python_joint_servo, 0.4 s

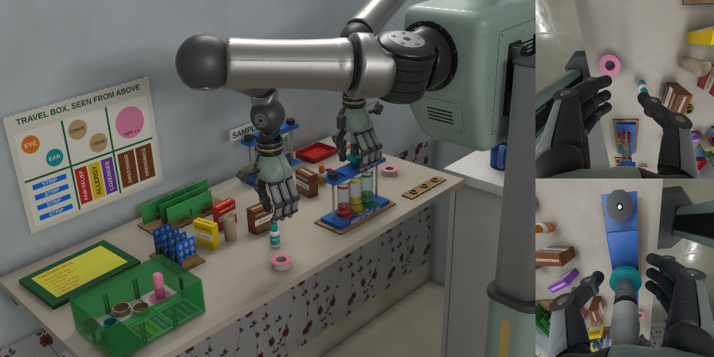R joints 104 10 -113 117 -66 3 16, 389 -3 1063, 0 1 -100, -100 2 0, 62, tips 0 -40 145, 23 39 147, 0 39 147, -23 39 146. L joints 106 58 -126 129 -67 -6 -29, 389 281 1033, 0 0 -100, 99 -10 0, 39, tips 0 28 145, 23 -27 146, 0 -28 146, -23 -27 147. Torso joints 899. Base. Camera -643 1193 1759, 68 -59 -42, -68 -73 -6
right.servo_j([1.816, 0.167, -1.966, 2.036, -1.144, 0.059, 0.284])
right.gripper.move(0.062)
right.move_thumb(0.000, -0.040, 0.145)
right.move_index(0.023, 0.039, 0.147)
right.move_middle(0.000, 0.039, 0.147)
right.move_ring(-0.023, 0.039, 0.146)
left.servo_j([1.858, 1.004, -2.194, 2.246, -1.175, -0.110, -0.503])
left.gripper.move(0.039)
left.move_thumb(0.000, 0.028, 0.145)
left.move_index(0.023, -0.027, 0.146)
left.move_middle(0.000, -0.028, 0.146)
left.move_ring(-0.023, -0.027, 0.147)
torso.move(0.899)
base.move(0.000, 0.000, 0.000)

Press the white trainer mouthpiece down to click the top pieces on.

right.servo_j([1.812, 0.168, -1.969, 2.035, -1.142, 0.054, 0.281])
right.move_thumb(0.000, -0.041, 0.145)
right.move_index(0.023, 0.039, 0.146)
right.move_middle(0.000, 0.040, 0.147)
right.move_ring(-0.023, 0.039, 0.147)
left.gripper.move(0.038)
left.move_thumb(0.000, 0.029, 0.145)
left.move_index(0.023, -0.027, 0.147)
